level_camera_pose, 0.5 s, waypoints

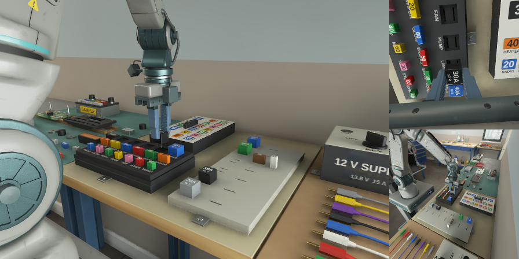R -84 192 619, 0 100 0, 56 0 83, 27. Base. Camera 275, 0 29 96, 100 0 0
R479548405500600500556500583027 B500500500

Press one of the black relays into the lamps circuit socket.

R479550405500600500556500583000
